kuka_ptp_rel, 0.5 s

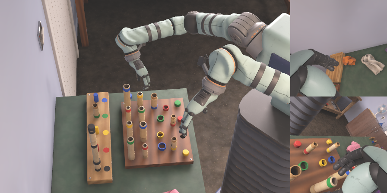R joints -17 58 25 82 138 -117 -59, 237 -542 177, 5 4 -100, 26 97 5, 42, tips 13 12 105, 20 67 106, 5 66 105. L joints 122 23 -75 63 119 -107 100, 503 -79 597, 0 0 -100, -100 0 0, 81, tips 13 10 103, 18 -89 104, 3 -90 105. Torso joints 409. Base. Camera 1174 382 1668, -46 -45 -77, -69 73 -1

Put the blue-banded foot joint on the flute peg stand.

R: PTP_REL {A1 3.69, A2 -3.80, A3 -9.86, A4 -2.66, A5 0.15, A6 -16.09, A7 -15.94}
L: PTP_REL {A1 -0.02, A2 -0.08, A3 -0.01, A4 -0.10, A5 -0.04, A6 0.03, A7 -0.04}
